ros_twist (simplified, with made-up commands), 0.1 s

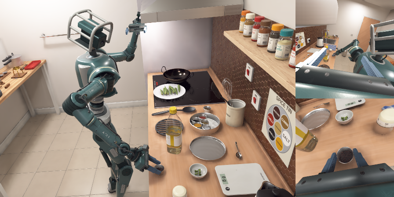R 189 -646 945, 72 -24 -65, -32 -95 0, 52. L 331 65 1447, -37 -93 -7, -93 38 -1, 110. Base. Camera -41 -1429 1805, 23 84 -49, 95 -31 -9

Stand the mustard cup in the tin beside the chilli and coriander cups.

right_twist: {linear: {x: 0.000, y: 0.006, z: 0.119}, angular: {x: 0.01, y: 0.00, z: 0.05}}
right_gripper: {position: 0.042}
left_twist: {linear: {x: 0.000, y: 0.000, z: 0.000}, angular: {x: 0.00, y: 0.00, z: 0.00}}
left_gripper: {position: 0.110}
cmd_vel: {linear: {x: 0.000, y: 0.000}, angular: {z: 0.00}}
